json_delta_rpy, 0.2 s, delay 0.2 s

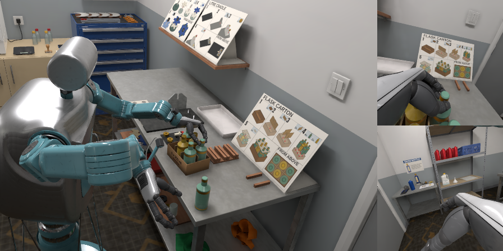R 456 -308 221, 77 -15 -61, -19 -98 0, 96, tips 15 -12 123, 21 106 124, 4 106 125. L 598 179 136, 45 -65 -61, -82 -57 1, 16, tips 16 -28 124, 21 -59 126, 4 -59 125. Base. Camera 387 -973 872, 11 86 -49, 99 -8 8

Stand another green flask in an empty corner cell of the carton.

{"left": {"grip": 0.22, "thumb": {"thumb_x": 0.1, "thumb_y": 1.7, "thumb_z": 0.3}, "index": {"index_x": 0.1, "index_y": -2.7, "index_z": 0.3}, "middle": {"middle_x": -0.1, "middle_y": -2.3, "middle_z": 0.2}}}
